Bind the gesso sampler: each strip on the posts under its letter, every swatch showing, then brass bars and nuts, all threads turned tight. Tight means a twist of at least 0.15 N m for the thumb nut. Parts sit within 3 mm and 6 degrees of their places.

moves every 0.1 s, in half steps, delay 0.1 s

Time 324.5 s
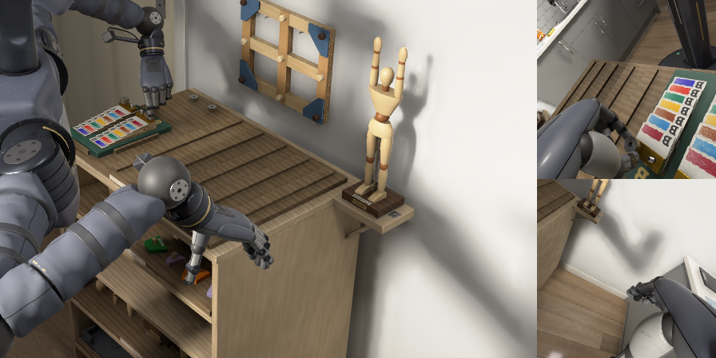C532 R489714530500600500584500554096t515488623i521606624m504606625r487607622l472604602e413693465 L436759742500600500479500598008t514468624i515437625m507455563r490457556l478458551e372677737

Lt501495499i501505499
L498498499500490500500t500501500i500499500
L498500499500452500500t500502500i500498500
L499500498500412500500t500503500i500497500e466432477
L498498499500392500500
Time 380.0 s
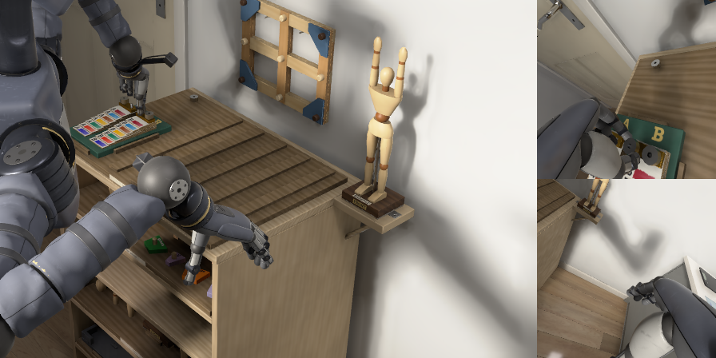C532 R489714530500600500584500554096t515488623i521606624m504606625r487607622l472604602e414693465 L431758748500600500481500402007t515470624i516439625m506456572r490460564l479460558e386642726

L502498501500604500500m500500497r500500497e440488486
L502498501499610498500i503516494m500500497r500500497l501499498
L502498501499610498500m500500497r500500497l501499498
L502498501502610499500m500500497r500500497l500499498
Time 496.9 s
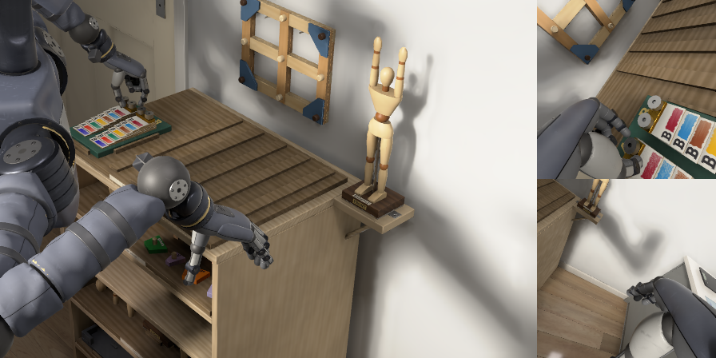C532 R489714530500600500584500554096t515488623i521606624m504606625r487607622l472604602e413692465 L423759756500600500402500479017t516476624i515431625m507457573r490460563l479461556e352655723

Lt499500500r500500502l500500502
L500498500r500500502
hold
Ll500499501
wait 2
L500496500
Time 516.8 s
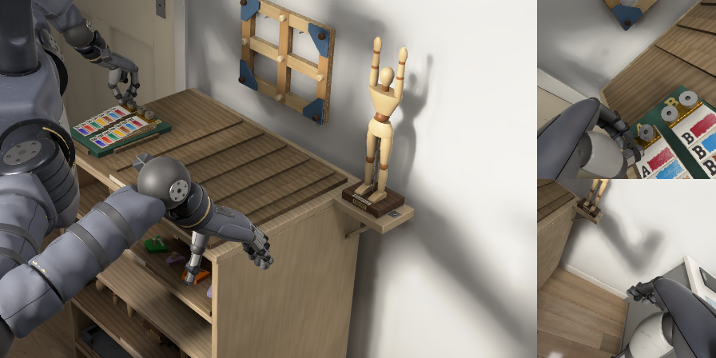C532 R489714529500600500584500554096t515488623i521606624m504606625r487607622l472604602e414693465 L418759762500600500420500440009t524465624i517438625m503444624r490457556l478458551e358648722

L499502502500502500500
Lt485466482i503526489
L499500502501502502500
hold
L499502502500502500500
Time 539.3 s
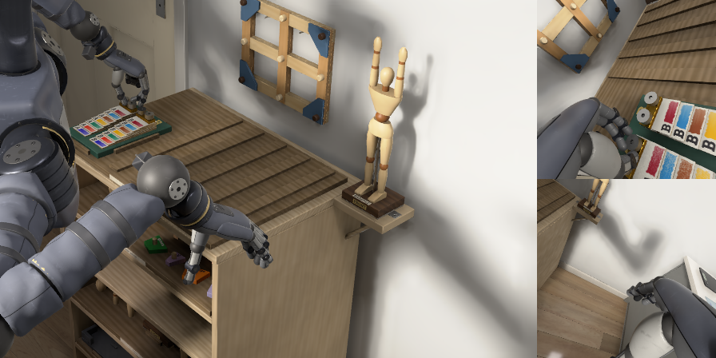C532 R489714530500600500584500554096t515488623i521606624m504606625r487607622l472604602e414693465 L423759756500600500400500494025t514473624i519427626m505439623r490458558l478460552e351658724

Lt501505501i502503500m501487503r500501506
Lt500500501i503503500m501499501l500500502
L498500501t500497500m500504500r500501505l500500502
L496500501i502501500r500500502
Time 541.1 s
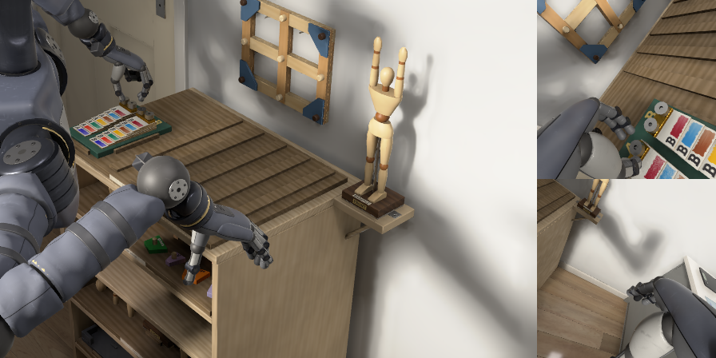C532 R489714530500600500584500554096t515488623i521606624m504606625r487607622l472604602e414693465 L424754755500600499408500461030t515476624i524431626m506430625r490460566l478461559e357646721

L516496483500430500500
L516500483500428500500e598450500
L514500483501430502500
L513502486501432502500
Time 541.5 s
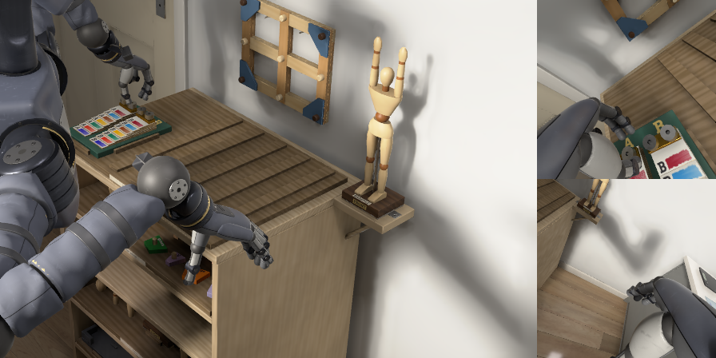C532 R489714530500600500584500554096t515488623i521606624m504606625r487607622l472604602e413692465 L428753751500600499440500420030t515476624i524431626m506430625r490460566l478461559e377635720

L509502489502436499500
L507502490502444499500e538506508
L505504490500454500500e514516513
L504506493498470501500e500518515
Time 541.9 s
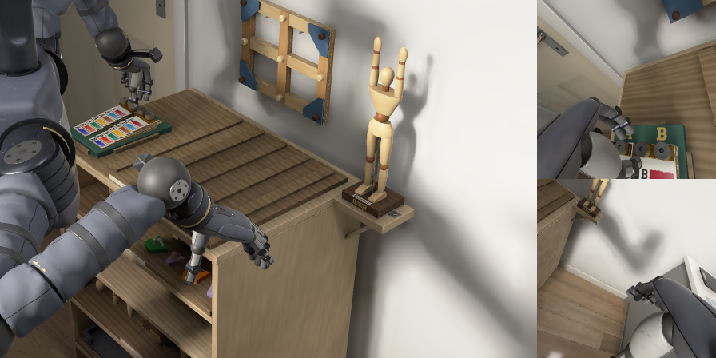C532 R489714530500600500584500554096t515488623i521606624m504606625r487607622l472604602e414693465 L430754748500600500482500402030t515476624i524431626m506430625r490460566l478461559e386636722

L503504497498484501500
L502502499500494500500e493508506
Le493506504
hold
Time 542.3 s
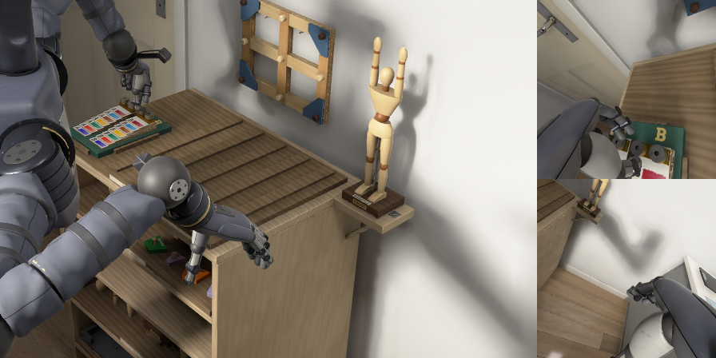C532 R489714530500600500584500554096t515488623i521606624m504606625r487607622l472604602e414693465 L430755748500600500486500401030t515476624i524431626m506430625r490460566l478461559e385638723

hold
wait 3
L502500499
hold
hold
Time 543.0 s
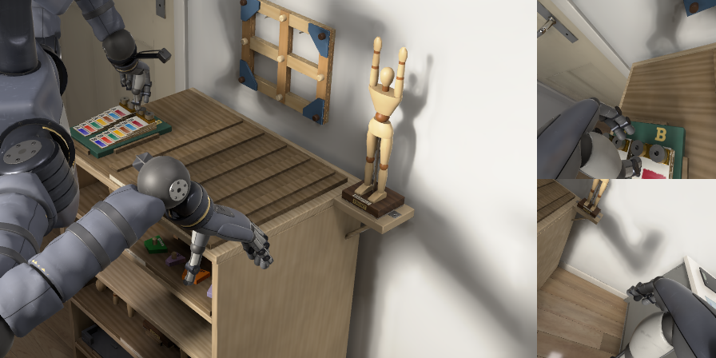C532 R489714530500600500584500554096t515488623i521606624m504606625r487607622l472604602e413693465 L430755748500600500486500401030t515476624i524431626m506430625r490460566l478461559e386638723

hold
L499506498
L501512498
L502516499
L500516500
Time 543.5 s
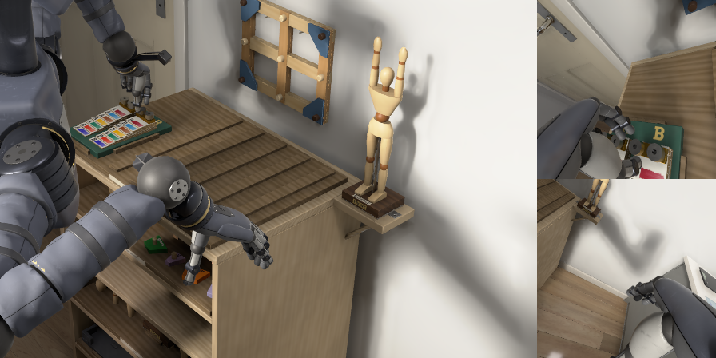C532 R489714530500600500584500554096t515488623i521606624m504606625r487607622l472604602e413693465 L430756748500600500486500401030t515476624i524431626m506430625r490460566l478461559e386640725

L500514500
L500508500
L500504500
hold
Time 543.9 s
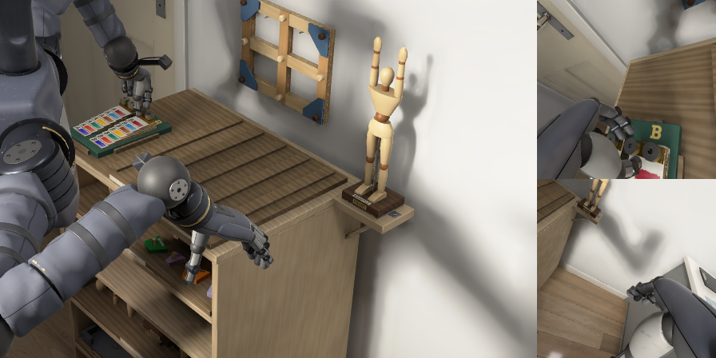C532 R489714530500600500584500554096t515488623i521606624m504606625r487607622l472604602e413693465 L430759748500600500486500401030t515476624i524431626m506430625r490460566l478461559e385643727

hold
hold
Lt500496500i500506500m500504500
hold
L499500498500502500500t500496500i500506500m500504500
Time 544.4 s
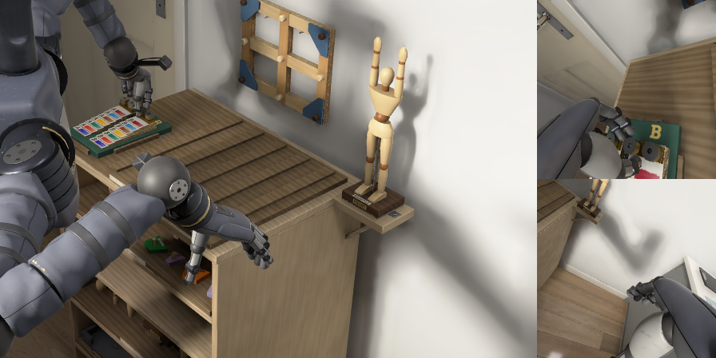C532 R489714530500600500584500554096t515488623i521606624m504606625r487607622l472604602e413693465 L430759748500600500486500401024t515473624i524435626m506433625r490460566l478461559e385643727

Lt500496500i500506500m500504500
Lt500496500i500506500m500504500
Lt500499500i500502499m500504500
L500500500500502500500t500501500m500504500
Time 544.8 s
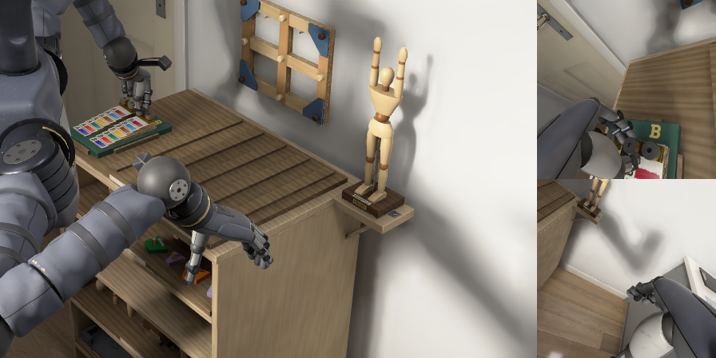C532 R489714530500600500584500554096t515488623i521606624m504606625r487607622l472604602e413693465 L430759748500600500485500401018t515471625i524439626m506438625r490460566l478461559e385643727

L500500500500504500500t500499500i499503499m500499500
L500500500500516500500t501484496i498510498m500505498r500500498l501500499
L500500500500528500500t503472490i497515495m500511495r500500497l501500497
L500500500500532500500t503471488i497516494m499512494r500500497
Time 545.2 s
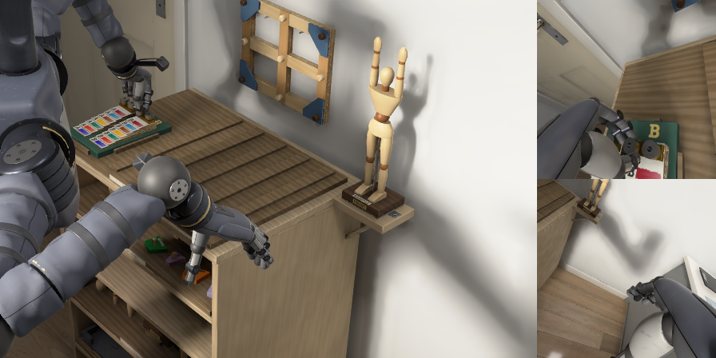C532 R489714530500600500584500554096t515488623i521606624m504606625r487607622l472604602e413693465 L431759748500600500474500404015t516469624i524440626m506439625r490460565l479461558e383642726

L499500502500534500500t502471488i497517493m499512494r500500497l501499497
L501500502500534500500t501470487i497518493m499512494r500500497e486494494
L501500502500534500500t501466485i497520492m500513494r500500497l501499498
L501500502500534500500t502463482i496522491m500515493r500500497l500500498
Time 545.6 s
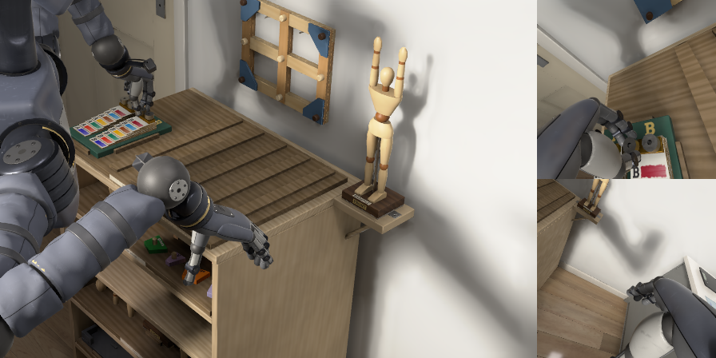C532 R489714530500600500584500554096t515488623i521606624m504606625r487607622l472604602e413693465 L431759748500600500450500413014t517469624i524440626m506441624r490460561l479460555e380641725

L501500502500534500500t502462482l500500498
L500502500500534500500r500499497l500500498
L498502501500532500500t501462481i501524490m499514493l500499498
L500502500500532500500
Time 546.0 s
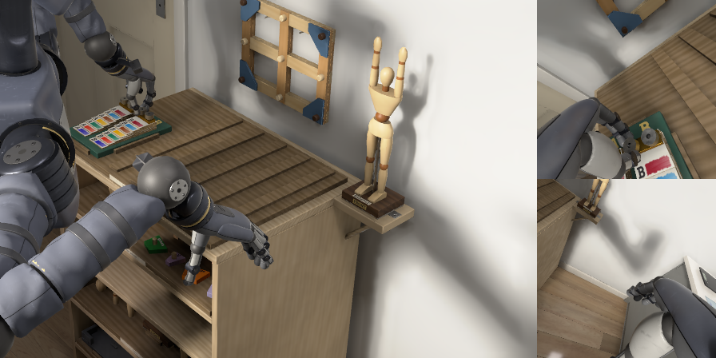C532 R489714530500600500584500554096t515488623i521606624m504606625r487607622l472604602e414693465 L431759748500600500430500429013t517468624i517439626m506442624r490459558l479460552e374642724

L500502500500532500500t500465484m500511495r500499498l500499499
L500502500500520500500t500465483m500511495l500499499
Lt499463482i502526489m500512494r499499499
L500502500500502500500m500511494r499499499
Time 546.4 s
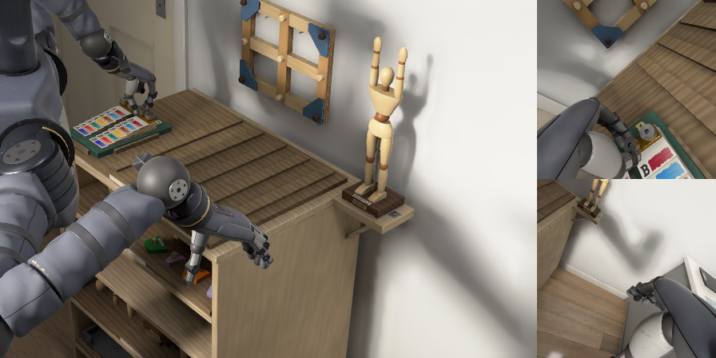C532 R489714530500600500584500554096t515488623i521606624m504606625r487607622l472604602e414693465 L430759748500600500420500440012t516468624i524439626m506443624r490458556l478458551e370644724

Lt498463481i499525489
L501500498500502500500t501463482i493518492m499512494
Li492513494m499514493r500499500
hold
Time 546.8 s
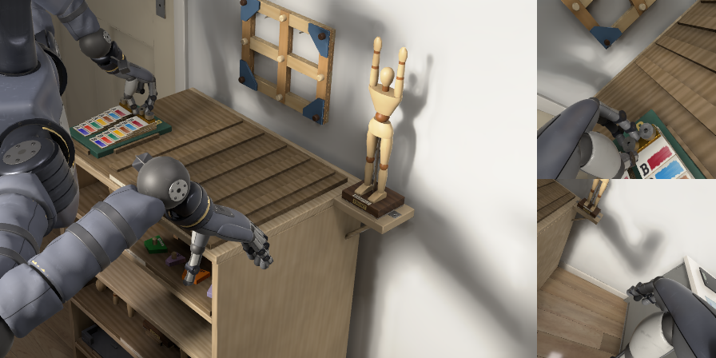C532 R489714530500600500584500554096t515488623i521606624m504606625r487607622l472604602e414693465 L430759747500600500419500441010t513467624i526442625m505441624r490457556l478458551e369644724

L501500504500502500500t504465483i494517493
hold
Li494518492
hold
Lt505465483i496520491
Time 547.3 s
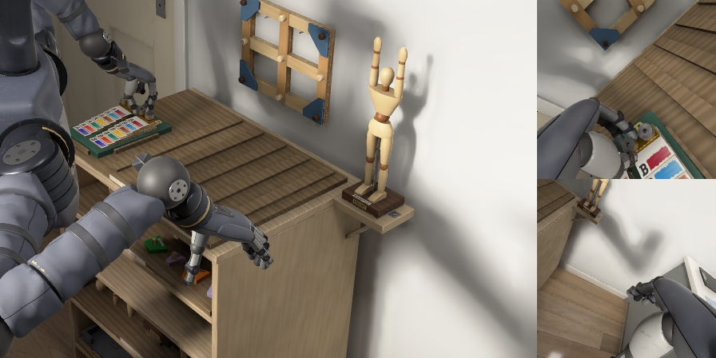C532 R489714529500600500584500554096t515488623i521606624m504606625r487607622l472604602e413693465 L431759747500600500419500442011t512467624i524441626m504441624r490457556l478458551e369644724

hold
hold
Lt504473489i496514495m501512495
Lt501490497i498505498m500504498
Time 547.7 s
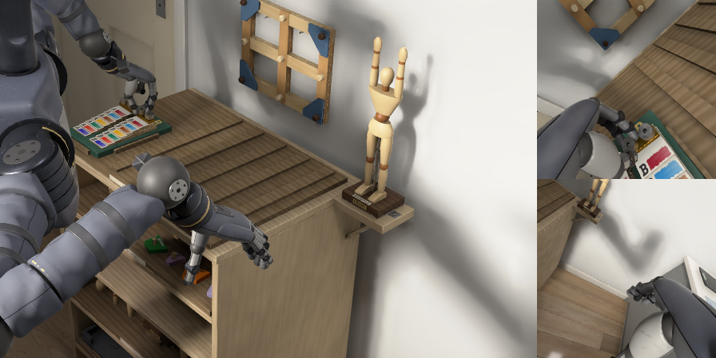C532 R489714530500600500584500554096t515488623i521606624m504606625r487607622l472604602e413693465 L431759747500600500419500442012t513468624i526442626m505440624r490457556l478458551e369644724

Lt499501500i499499500m499499500
L501500504500490500500t499502500i499498500m499498500
L501500504500454500500t499502499i500497500m500496500e548482500
L501498502500416500500t499503499i500496499m500496500
L500498500501398502500t501505500i499491500m501494501r500502503l500501504
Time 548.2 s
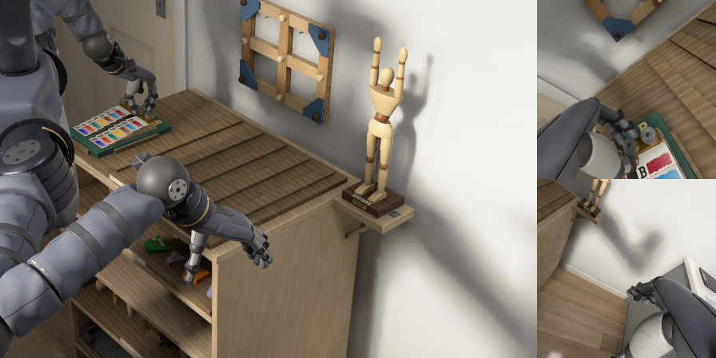C532 R489714530500600500584500554096t515488623i521606624m504606625r487607622l472604602e414693465 L431759748501600500450500413021t512473624i526437625m504436624r490457556l478458551e377641725

L499498498501400502500t503504501i498493500m501496501r500501503l500501503e568504511
L497500497501438502500i498496500r500502506l501502506
L497502497500478500500t502500500i499500500m501499500r500501504l500501503
Lt501499500l500500503
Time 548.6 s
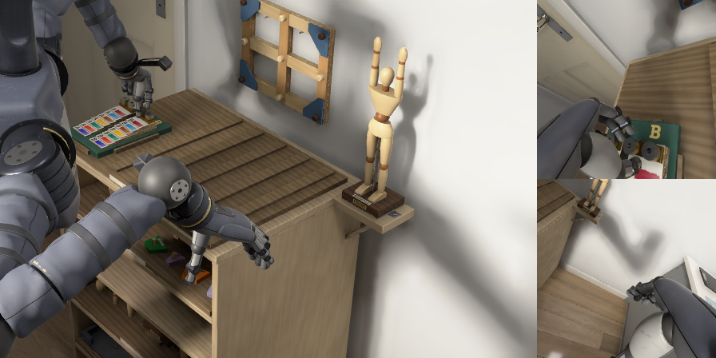C532 R489714530500600500584500554096t515488623i521606624m504606625r487607622l472604602e414693465 L430759748500600500486500401029t515476624i524432625m505433625r490459562l478461556e386642726

Lr500500502l500500502
Lt500495500i500504500m500504500r500501504l501501503
Lt500495500i500505500m500505500
L501500502500502500500t500495500i500505500m500505500r500500502
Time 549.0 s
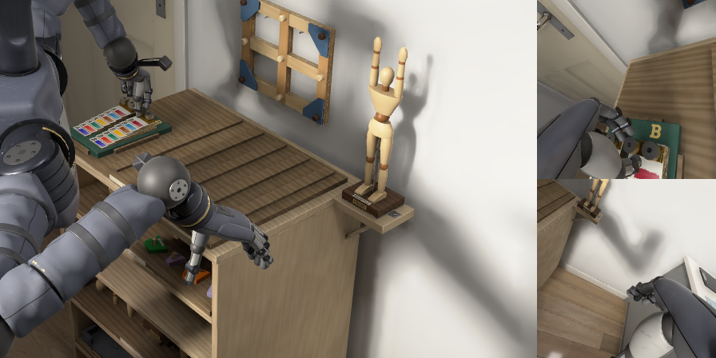C532 R489714530500600500584500554096t515488623i521606624m504606625r487607622l472604602e414693465 L431759748500600500486500401020t515471624i524436626m506436625r490460566l479461560e386642726

Lt500496500i500506500m500505500
Lt500501500i500506500m500505500
L500500500500502500500i500501500m500505500
L499500498t500498499i499502499m500500499
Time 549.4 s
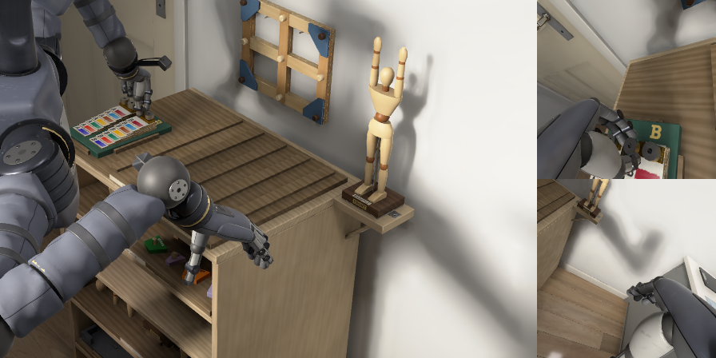C532 R489714530500600500584500554096t515488623i521606624m504606625r487607622l472604602e414693465 L431759748500600500485500401017t515472625i524439626m506441626r490460566l479461560e386642726

Lt501483495i498509497m500505497r500500499l500499499
L499500498498504501500t503472490i497515495m500511494r500500497l501500497
L500500500500516500500t503472489i497516494m499513494l501500497
L500500500500528500500t503474490i497516494r500500497l501500497
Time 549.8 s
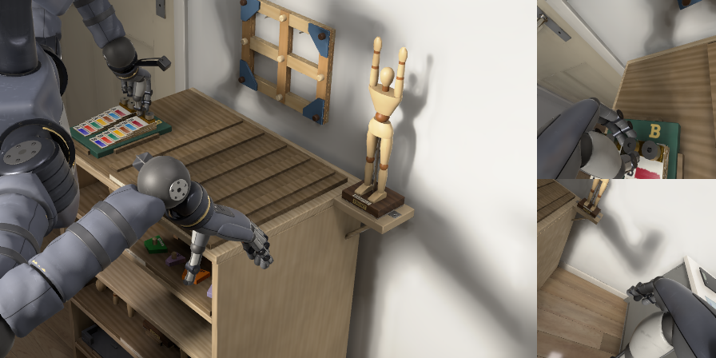C532 R489714530500600500584500554096t515488623i521606624m504606625r487607622l472604602e414693465 L430759748500600500479500402013t515468624i524439626m506441625r490460564l479461557e385642726

L500500500500532500500r500500497l501500497
L501500502500532500500t502474490r500500497e486494496
L501500502500534500500m501510495r500500497l500500498
L500500500500534500500
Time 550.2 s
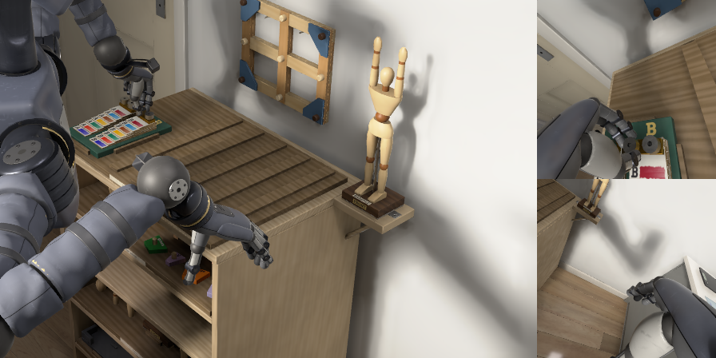C532 R489714530500600500584500554096t515488623i521606624m504606625r487607622l472604602e414693465 L430759748500600500453500412012t519468624i523439626m505443624r490460560l479461554e381641725

L500500500500534500500t498472488i497517493m501510495r500499497l500499498
L502500499500534500500t497469486i497519492m500512494
L502500499500534500500t496466484i497522491m499513493l500499498
L504500499500534500500t495464482i497523490r500499499l500499499
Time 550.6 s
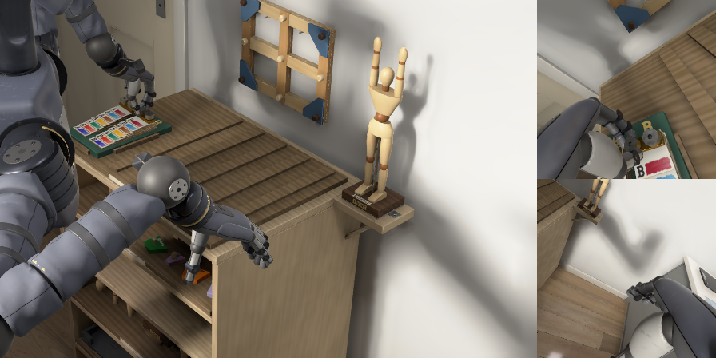C532 R489714530500600500584500554096t515488623i521606624m504606625r487607622l472604602e414693465 L430759748500600500435500424011t521467624i524439626m505445624r490459557l479460552e375642725

L502500499500534500500i496522491
L502500501500532500500t494466483i493520491r499499499l500499499
L503500503500520500500t499467483i491515493m502513492r499499499
L503500503500508500500
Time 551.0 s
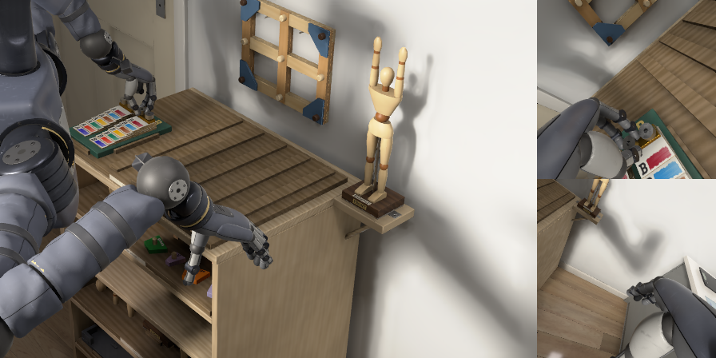C532 R488714530500600500584500554096t515488623i521606624m504606625r487607622l472604602e414693465 L430759747499600500420499440007t523464623i527441625m503444624r490458556l478459551e370643724

hold
hold
L505500503500502500500
hold
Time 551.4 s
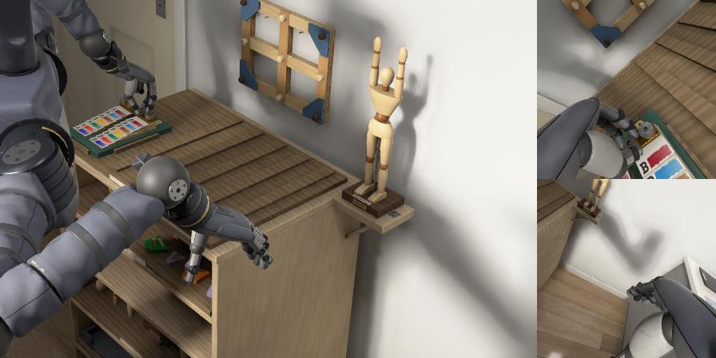C532 R488714530500600500584500554096t515488623i521606624m504606625r487607622l472604602e414693465 L430759747500600500419499442007t523463623i527440626m504444624r490458556l478458551e369644724

hold
hold
L505500503500500500500t496469484i493520492r500499500
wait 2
Lt497483494i497511497m501507497
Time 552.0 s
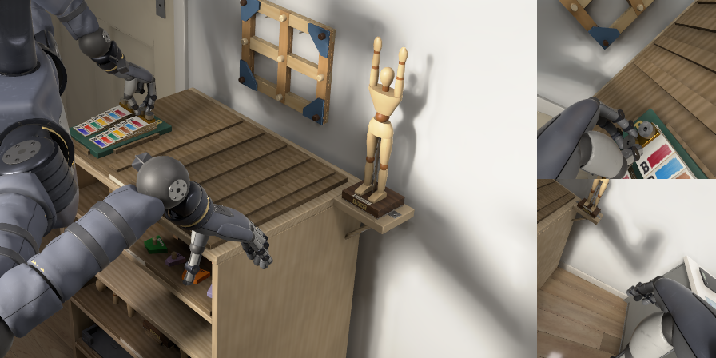C532 R488714530500600500584500554096t515488623i521606624m504606625r487607622l472604602e414693465 L430759748500600499418500442008t523464623i527439626m503444624r490457556l478459551e369644724

Lt501500500i501501500m500501500r500501500
Lt500501500i500499500m500498500
L504500501500490500500t500502500i500497500m500497500
L504500501500452500500t499502499i499497499m500495500e549482502
L504498499500414500500t497505500i499494499m500491501r500501502l500501501
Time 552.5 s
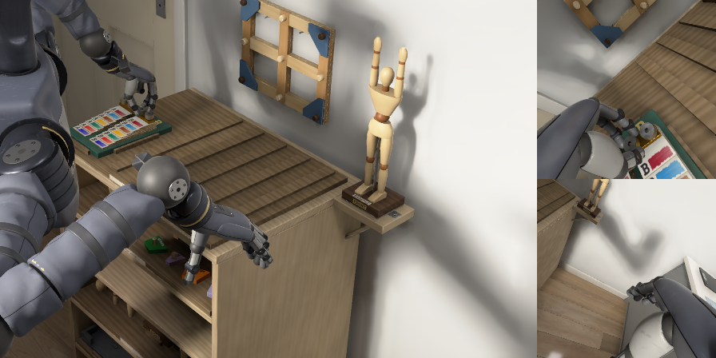C532 R488714530500600500584500554096t515488623i521606624m504606625r487607622l472604602e413693465 L431759748500600499428500431016t524469624i527436626m503440624r490458556l478459551e373642724

L502498499502396499500t493506500i498495499m502491501r500503503l501502505e585488506
L498500499501400502500t491506501i498497500m502494501r500501506l500501504
L496500499501438502500t494503501i498500500m502498501l500501503
L498500499501478502500t498500500r500500503l500500502
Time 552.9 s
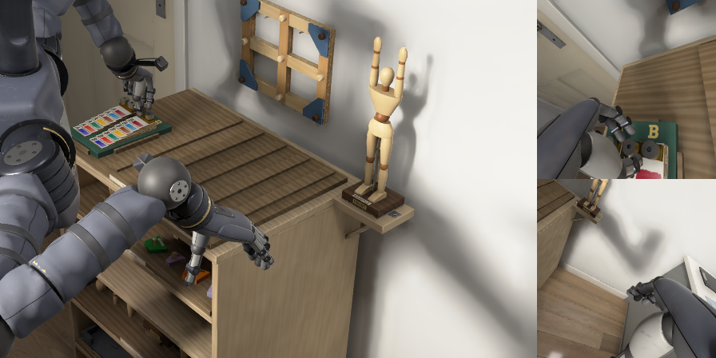C532 R489714530500600500584500554096t515488623i521606624m504606625r487607622l472604602e413693465 L431759748500600500484500401029t515476624i525432625m505432625r490460562l478460555e387642726

Lt500499500m501500500r500500502
Lr500500502l501500502
L500500500t500496500i500504500m501504500r500500503l501501503
Li500505500m500505500
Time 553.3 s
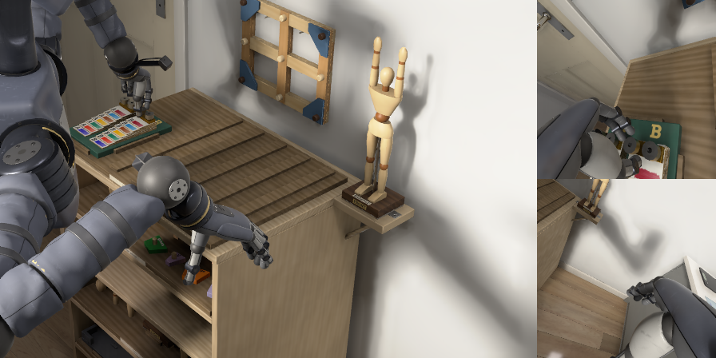C532 R489714530500600500584500554096t515488623i521606624m504606625r487607622l472604602e414693465 L430759748500600500486500401026t515474624i524433625m506433625r490460565l479461558e387642726

Lt500496500i500505500m500505500l500500502
L500500500499502498500t500496500i500505500m500505500
Li500505500m500505500
L500500500500502500500t500502500i500501500m500505500
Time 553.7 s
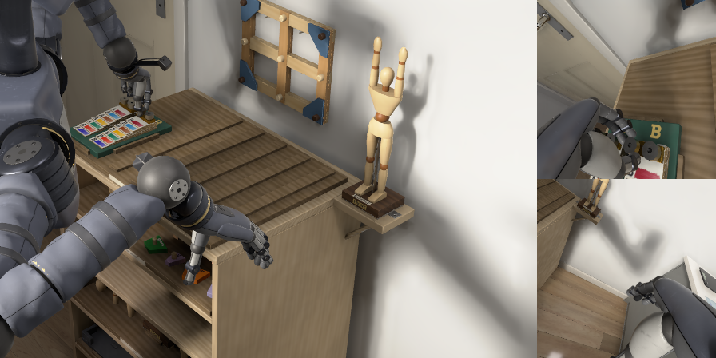C532 R489714530500600500584500554096t515488623i521606624m504606625r487607622l472604602e414693465 L430759748500600500485500401017t515470624i524438626m506439626r490460566l479461560e386642726

Lt500493498i499504498m500503498
Lt502478493i498511496m499509495r500499498l500500498
L499500498500504500500t504465485i497517494m499515492r500500497l501500497
L499500498500516500500t505463482i497519492m499517491r500500497
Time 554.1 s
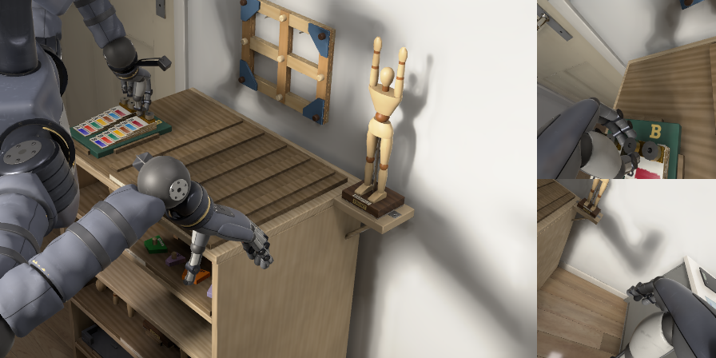C532 R489714530500600500584500554096t515488623i521606624m504606625r487607622l472604602e414693465 L430759748500600500483500401013t515468624i524439625m506441625r490460564l479461558e386642726

L500500500500528500500i496520492m499517491r500500497l501499497
L502500501500532500500i495521491r500500497
L502500501500534500500r500500497l500500498e486496496
L502500501500534500500t503465483r500500497l500500498
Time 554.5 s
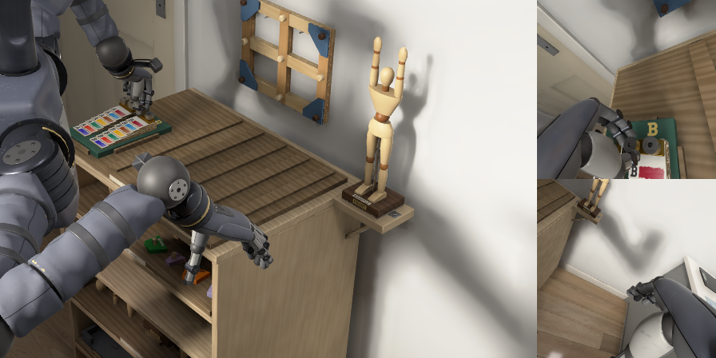C532 R489714530500600500584500554096t515488623i521606624m504606625r487607622l472604602e414693465 L430759748500600500462500408012t518468624i522438626m506443624r490460561l479460555e383641725

L502500499500534500500
L502500499500534500500t500464483m500513493r500499497l500499498
L502500499500534500500
L502500499500534500500
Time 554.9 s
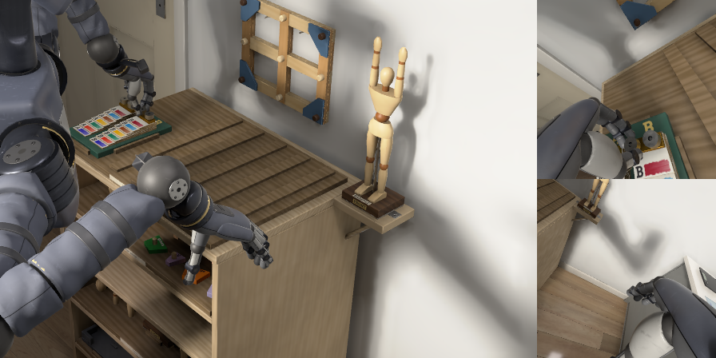C532 R489714530500600500584500554096t515488623i521606624m504606625r487607622l472604602e414693465 L430759748500600500440500420012t522468624i522438626m507445624r490459557l479459552e377641725

L503500497500534500500t495464483i498523491r500499499l500499499
L505500496498534499500
L505500496498532499500t491465482i499524490m499510494r499499499l500499499
L505500494500520500500
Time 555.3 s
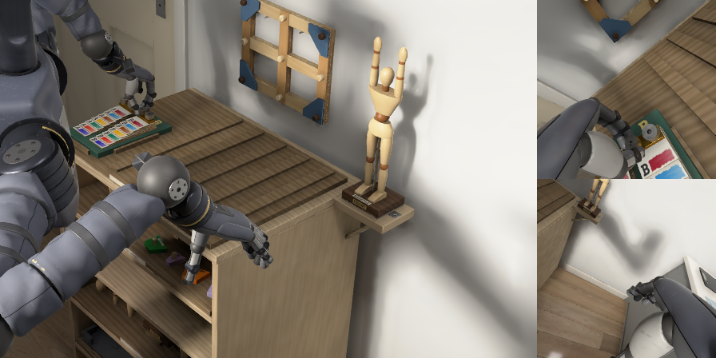C532 R488714530500600500584500554096t515488623i521606624m504606625r487607622l472604602e414693465 L430759748500600500422500437010t525466624i521437626m506446624r490458556l478458551e371643724

L505500494500508500500t488466483r500498499
L505500496500504500500
Lt487467483i496522491
hold
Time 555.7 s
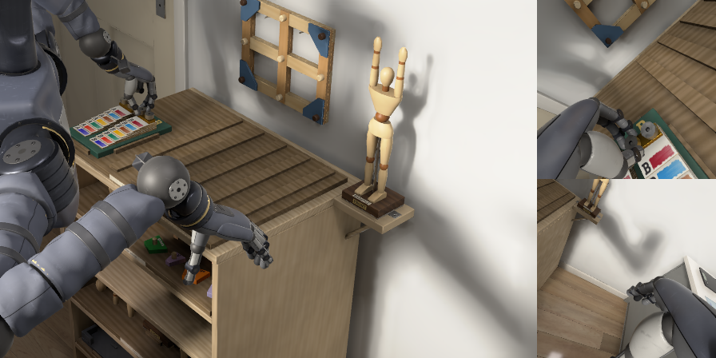C532 R489714530500600500584500554096t515488623i521606624m504606625r487607622l472604602e414693465 L430759748500600500420500440009t524466623i525438626m506445624r490457556l478458551e370643724

Lt487467483i495521491m499510495
L505500496500504500500
Lt487467483
hold
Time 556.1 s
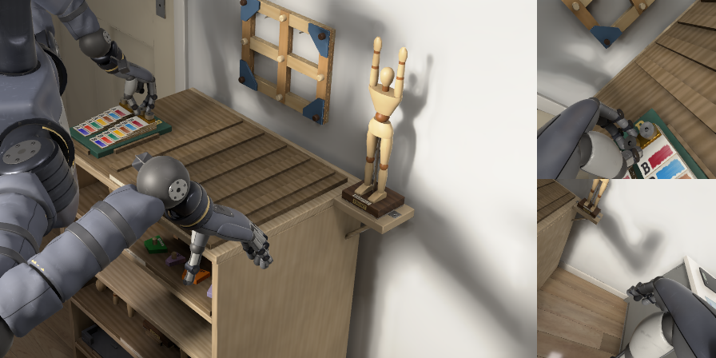C532 R489714530500600500584500554096t515488623i521606624m504606625r487607622l472604602e413693465 L430759748500600500419500441010t522466623i525438626m505445624r490457556l478458551e370644724

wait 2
Lt493483493i498511496m501506497
L504498499t501500500i500501500m500501500
Lt500501500i500499500m500498500
L504496499t499502500i500497500m500497500
Lt498503500i500496500m500495500
Lt496507500i499493500m500489501r500501502l500501501
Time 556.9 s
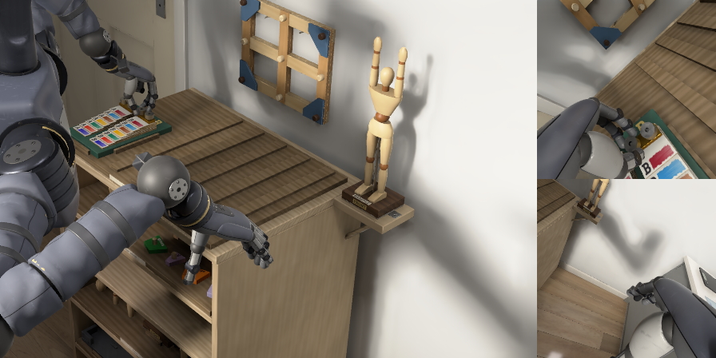C532 R489714530500600500584500554096t515488623i521606624m504606625r487607622l472604602e413693465 L430759748500600500419500442017t522470624i525435626m504442624r490457556l478458551e370643724

Lt494508501i499495500m501487501r500504504l500500503
Lt495505501m502491501r500501505l500501503
L500500500500494500500t496500500i499502499m502499500r500501503l501502506
L502500499499456498500t498498500m501502500r499499504e546484501
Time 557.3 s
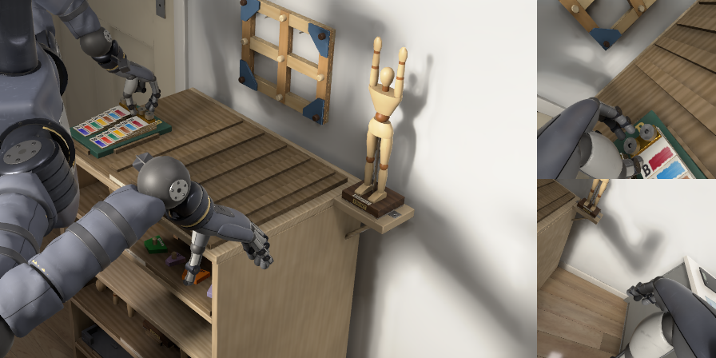C532 R489714530500600500584500554096t515488623i521606624m504606625r487607622l472604602e413693465 L431759748500600500420500440031t516476625i524431626m506430625r490459561l478460555e370643724

L502500499499414498500l500500503
L500502500500396500500r500500503l500500502
L498502499501400502500e574502510
L495502497499438502500r500500502
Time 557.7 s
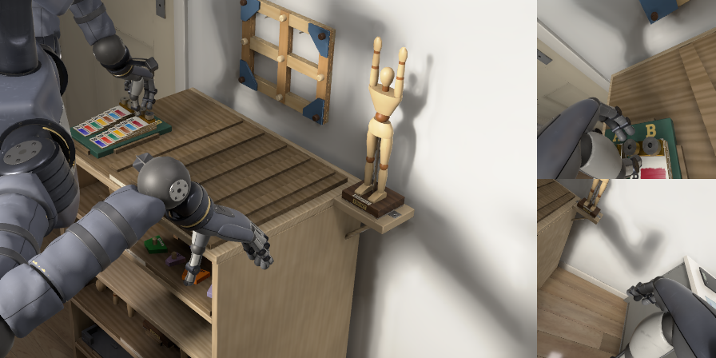C532 R489714529500600500584500554096t515488623i521606624m504606625r487607622l472604602e414693465 L431759748501600500477500403028t516474624i524432625m506432625r490459564l478460559e386641725

L498502499499478502500r500501501
Lr500501501
Lr500501501
Lt499495500i500503500m500504500
